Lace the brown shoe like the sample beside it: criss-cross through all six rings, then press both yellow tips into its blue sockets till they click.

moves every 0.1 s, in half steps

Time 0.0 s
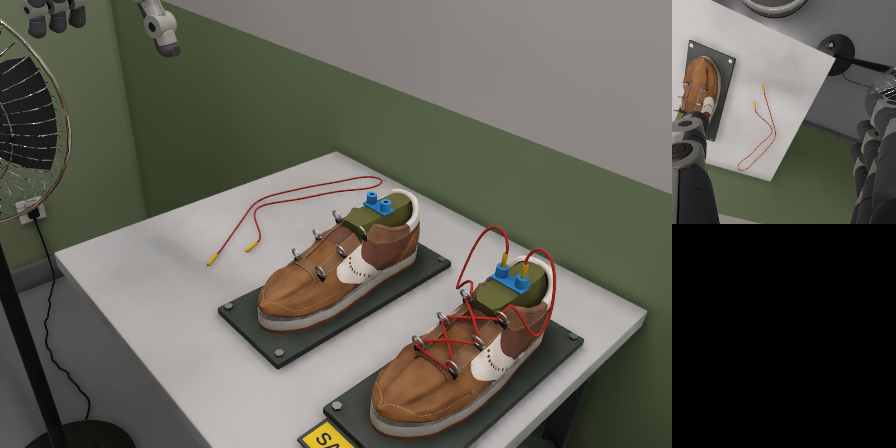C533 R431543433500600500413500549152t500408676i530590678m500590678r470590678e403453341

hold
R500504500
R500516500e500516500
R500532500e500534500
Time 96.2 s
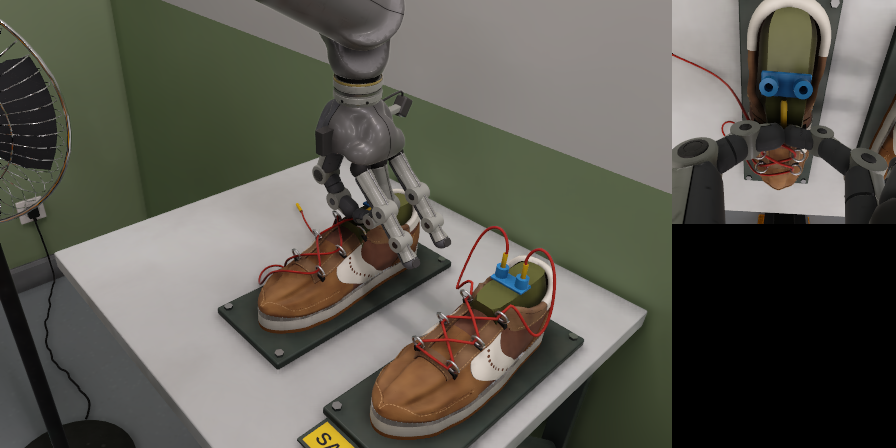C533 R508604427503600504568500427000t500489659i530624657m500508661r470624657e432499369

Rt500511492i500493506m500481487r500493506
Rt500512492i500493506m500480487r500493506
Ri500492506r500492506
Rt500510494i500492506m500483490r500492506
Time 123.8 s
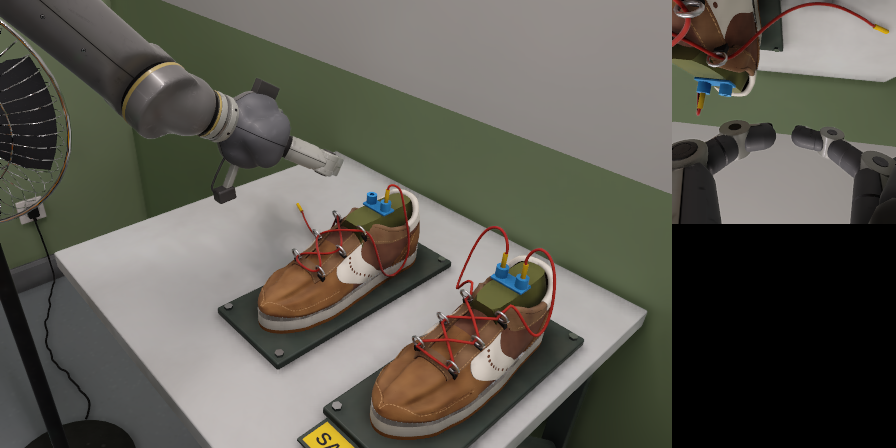C533 R495592447568553551437506577014t500480658i530625657m500517661r470624657e397486364

R499500506496486508500
R501500504498488507500
R502500503498490507500
R501500504498490507500
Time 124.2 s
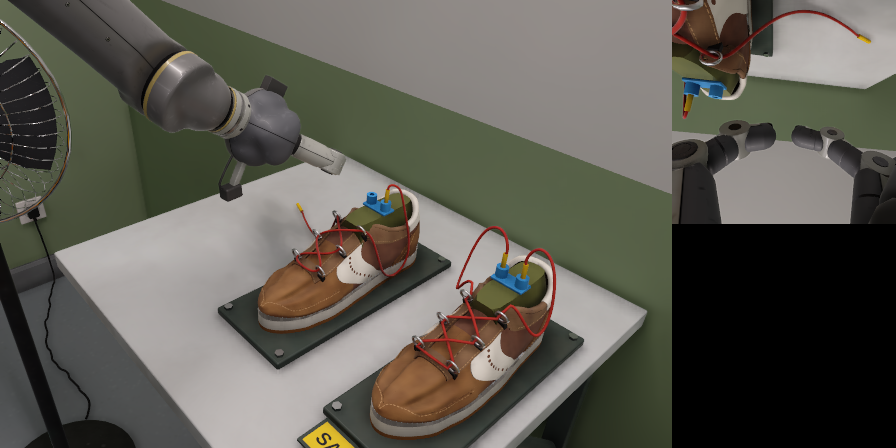C533 R495593449560558555430505571014t500480658i530625657m500517661r470624657e403484359

R498500504498490507500
R500500503498488507500
R498500504498488507500
R499500506498488507500
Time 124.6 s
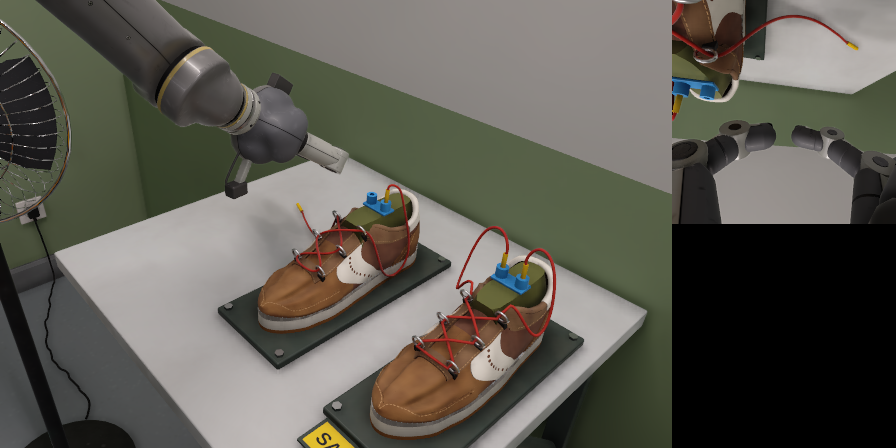C533 R494593449552562558424503565014t500480658i530625657m500517661r470624657e413483352

R498500507496486508500
R499502506494484509500
R498506507493484508500
R499506508493482508500
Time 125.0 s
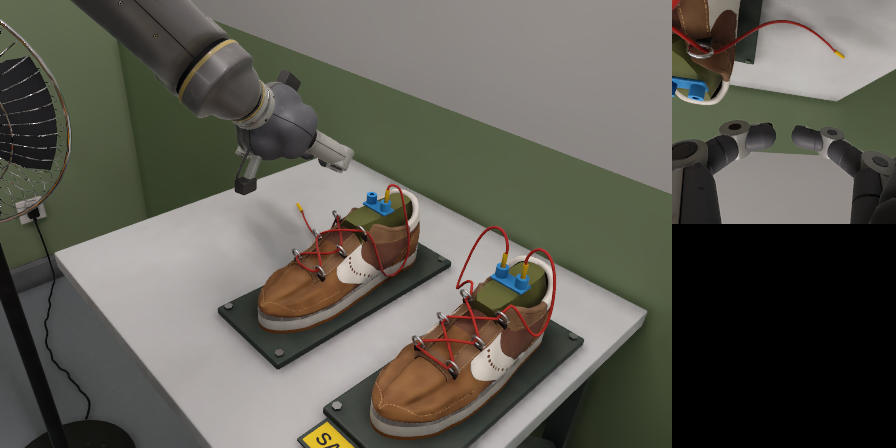C533 R494594451542567561417501556014t500480658i530625657m500517661r470624657e422484346

R497506510493482508500
R502506509493482508500
R496518515483470508500e546518501
R494528522473456507500e541526525
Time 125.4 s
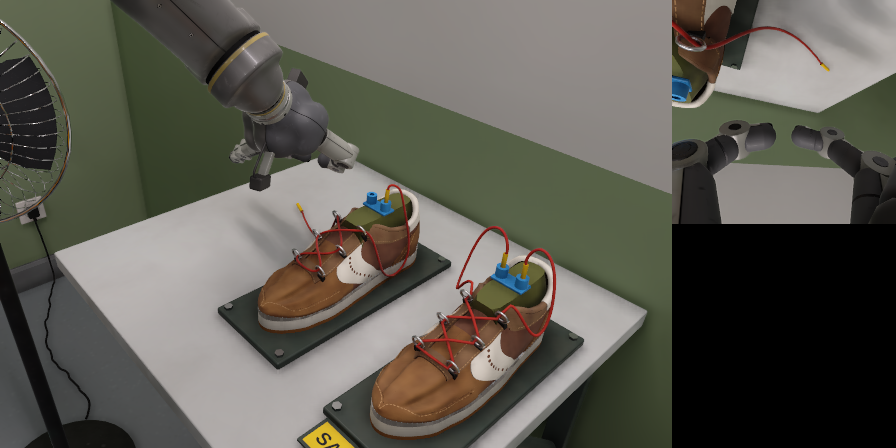C533 R493596453528574561409501541014t500480658i530625657m500517661r470624657e432486343

R492536526469450505500e528532551
R492542526466450501500e515538571
R492544526463450497500e508542584
R492546526463450497500e501550592
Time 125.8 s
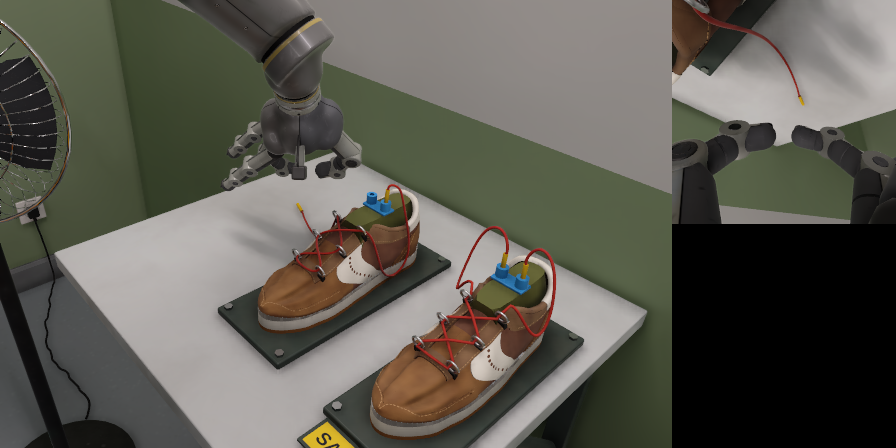C533 R491605459506589546400505503014t500480658i530625657m500517661r470624657e436495358

R492544526465450496500e496556595
R489544526464450495500e491566596
R490544527464452495500e488576598
R490546527464452495500e484586596
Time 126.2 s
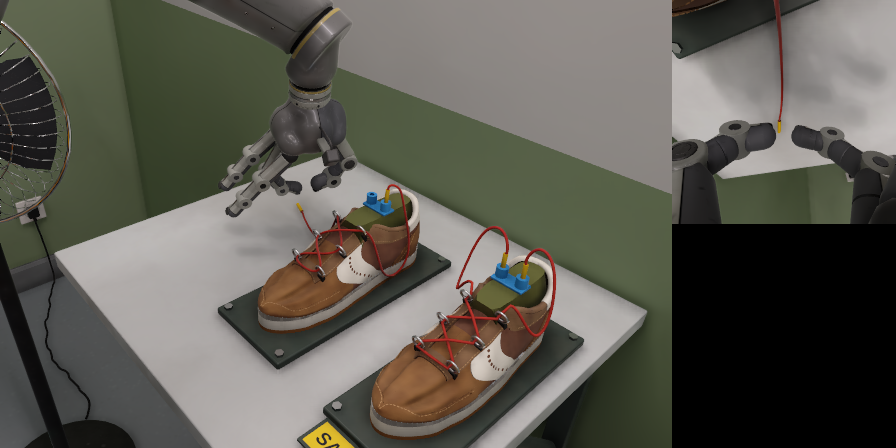C533 R489615464496598520407503463014t500480658i530625657m500517661r470624657e435509379

R491546524466456495500e484590586
R490548520472462496500e485588574
R494548512482476496500e487566550
R498544504493490498500e493538528
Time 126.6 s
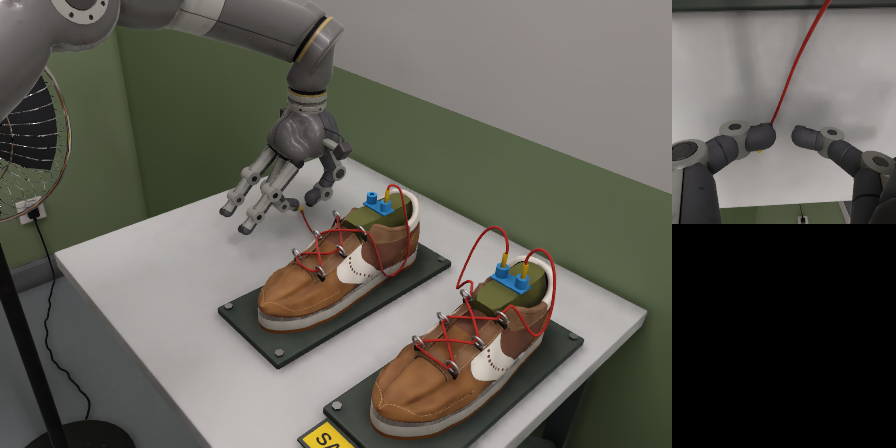C533 R487626468496600498421495439014t500480658i530625657m500517661r470624657e432527394

R500526500
R502508499500500500500
R500500500
hold
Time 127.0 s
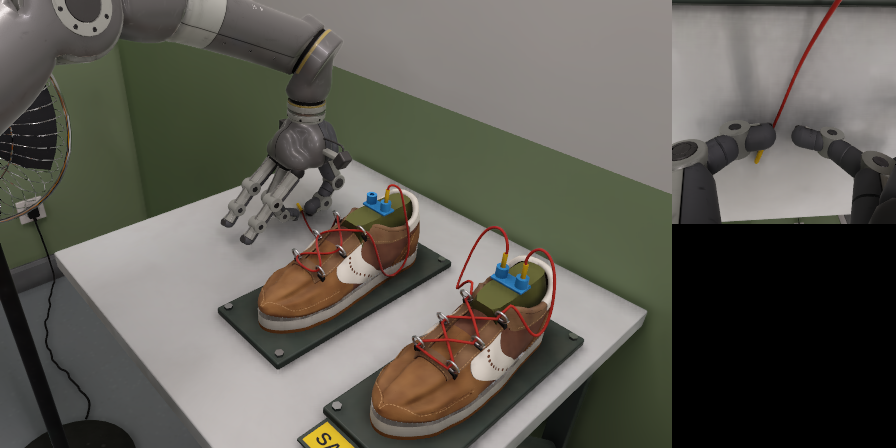C533 R487629468496600497422495438014t500480658i530625657m500517661r470624657e432530396

R498498501503504500500
R495488506517518510500
R489476516534534519500
R488470517539542523500
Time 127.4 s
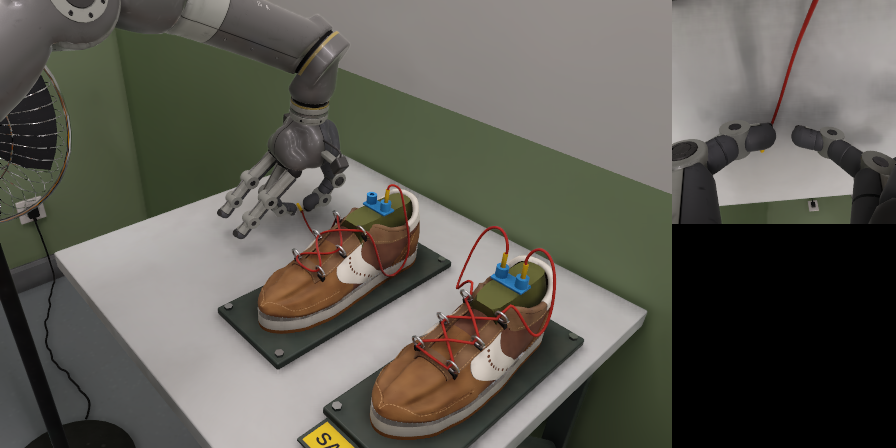C533 R485627470489599510414496449014t500480658i530625657m500517661r470624657e433524392

R486470518541542525500
R485472521541542525500
R486472518541544525500
R485474516541544525500
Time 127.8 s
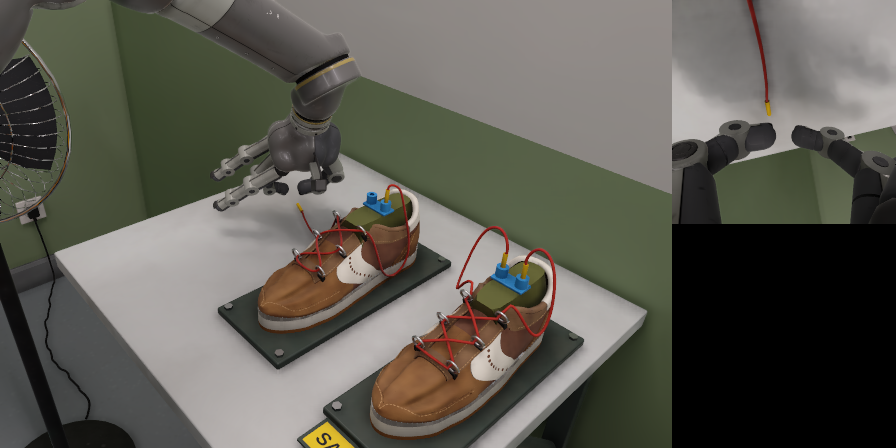C533 R482621475482588544403491478014t500480658i530625657m500517661r470624657e436512381

R488476514539542526500
R493482510533544528500e533476448
R496490505527546530500
R498496501522548533500
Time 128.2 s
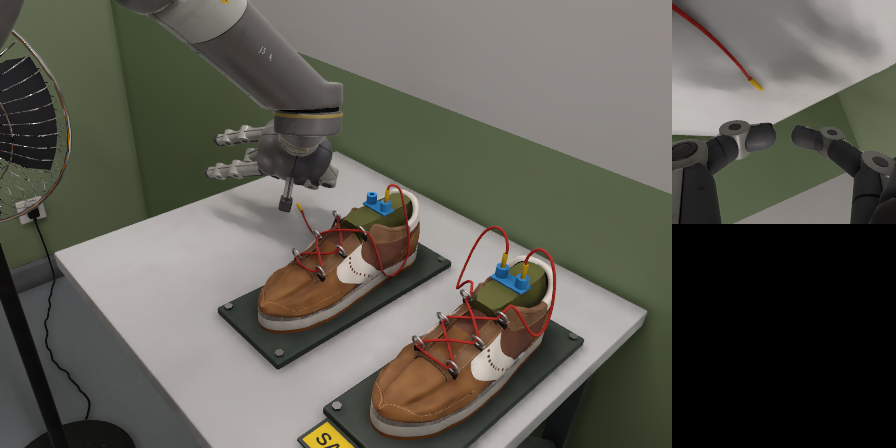C533 R480616478486570570404473507014t500480658i530625657m500517661r470624657e441506370

R502502496516548535500
R505504494511548534500
R506504495507550532500
R503504498503554528500
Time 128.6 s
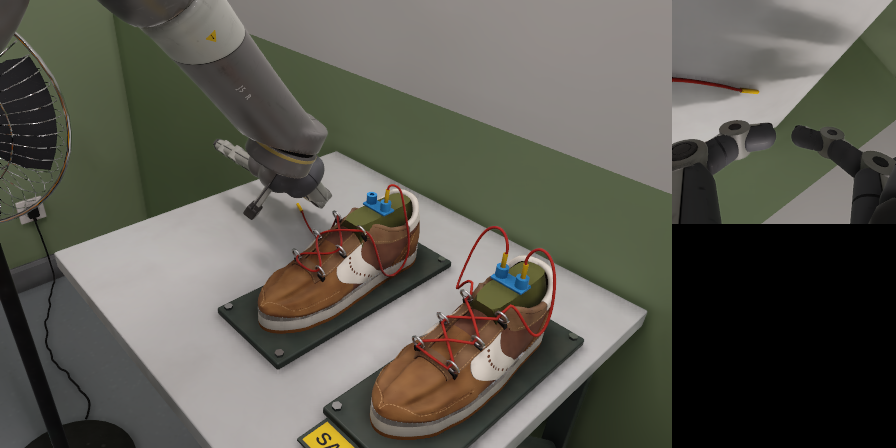C533 R481617478497561579423448538014t500480658i530625657m500517661r470624657e445504365

R500504497498556524500
R499504498491556522500
R500502500487556520500
R500500503486558518500
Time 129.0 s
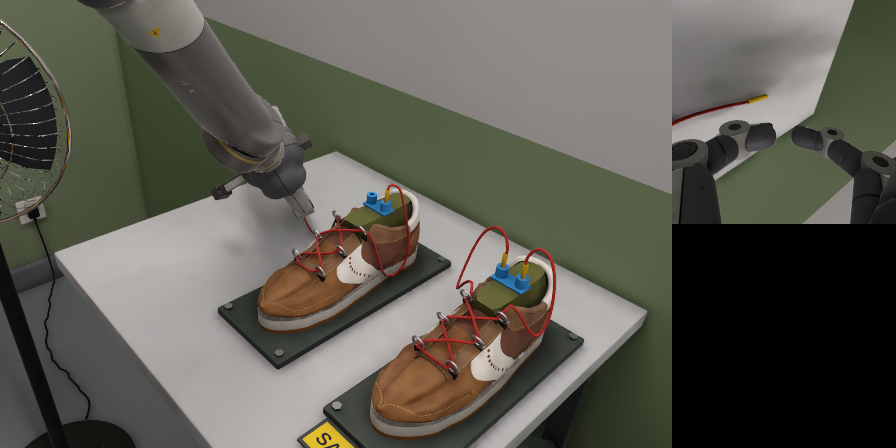C533 R482618477519567572456440567014t500480658i530625657m500517661r470624657e436500367

R501500504485558516500
R501498504485558516500
R502498503485558516500
R504496505485558516500
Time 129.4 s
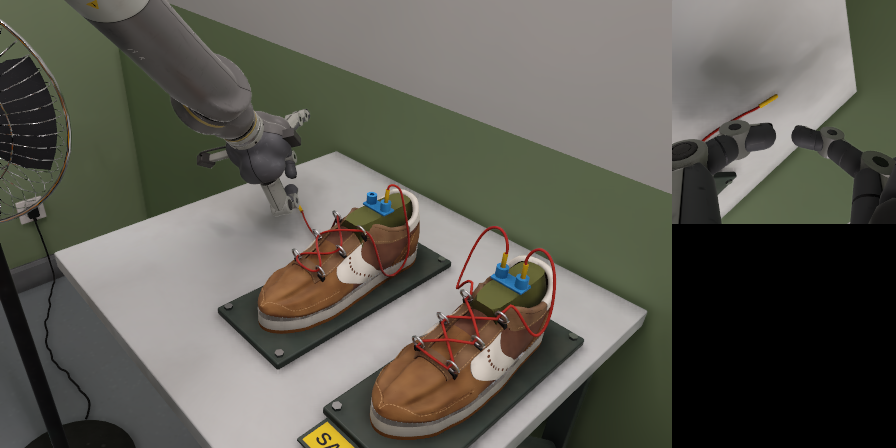C533 R482619477536578551499445584014t500480658i530625657m500517661r470624657e420500377

R505498506486558518500
R505502506485558521500
R506506508487556522500
R508508507489554526500
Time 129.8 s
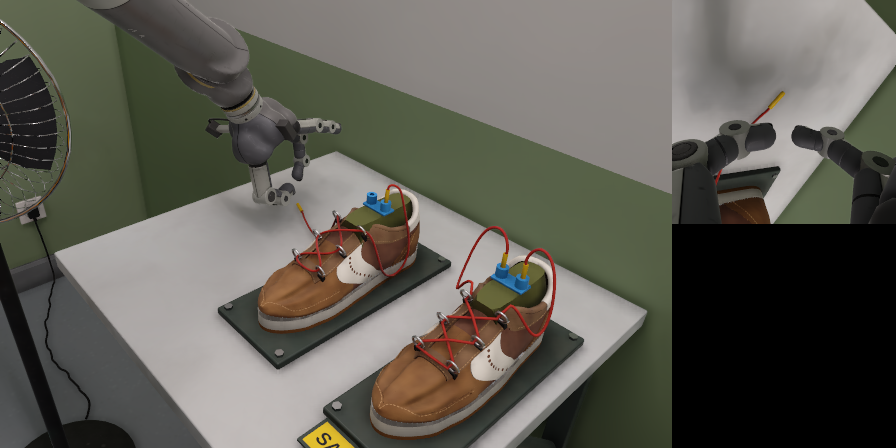C533 R483620477539588526544458579014t500480658i530625657m500517661r470624657e415507386

R508512507491552529500
R512514506494552532500
R512518506493552535500
R511520504495550536500
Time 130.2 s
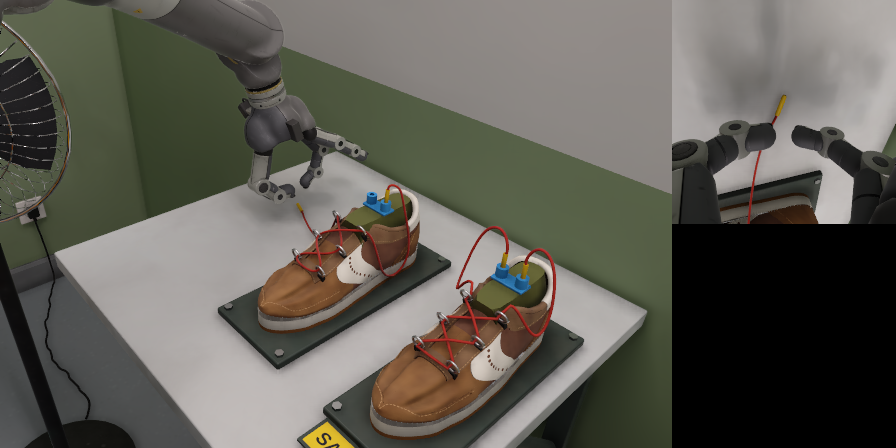C533 R485623478523597507580477556014t500480658i530625657m500517661r470624657e423520394

R511522504497546532500
R508524501498534524500
R504526502498518514500
R501518502499508506500
